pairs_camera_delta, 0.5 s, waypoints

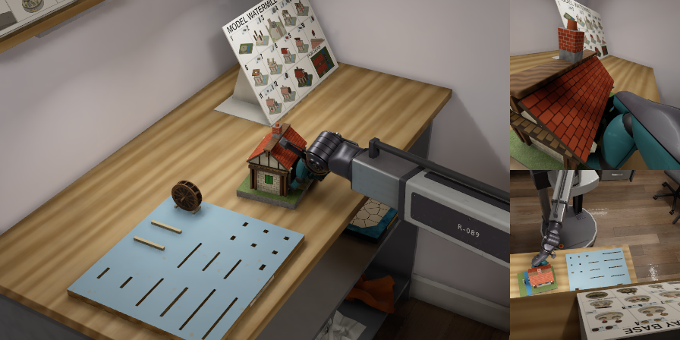R 99 28 1881, -41 67 63, 36 -51 78, 8, tips 18 27 104, 18 68 105, 7 33 70, -8 29 64, -17 31 57. Base. Camera 1954, -2 -83 -56

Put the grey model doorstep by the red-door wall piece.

position x=-1 y=+2 z=+1 grip=-8 thumb thumb_x=-1 thumb_y=+6 thumb_z=-4 index index_x=+1 index_y=-6 index_z=-2 middle middle_x=+0 middle_y=+0 middle_z=+0 ring ring_x=+0 ring_y=+0 ring_z=-1 little little_x=+1 little_y=+0 little_z=+1
